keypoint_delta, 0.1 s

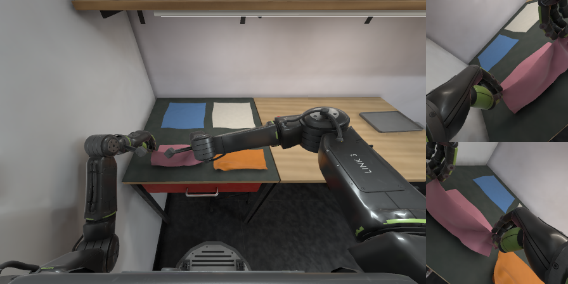R -71 507 396, -3 99 16, -24 -16 96, 0, tips 16 44 121, 21 58 124, 4 57 124, -12 55 121, -27 57 109. L -267 507 398, 4 99 15, -25 15 -96, 0, tips 16 -43 122, 21 -58 126, 4 -57 125, -12 -52 122, -27 -54 109. Base. Head 0 49. Camera 1414, 0 75 66, 100 0 0

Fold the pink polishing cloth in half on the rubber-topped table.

R499508521503502482501503491t500505498i500495498m500500500r500501500 L502509523496500486495502487t500492497i499507498m500503498r500500500l500500500 B500500500
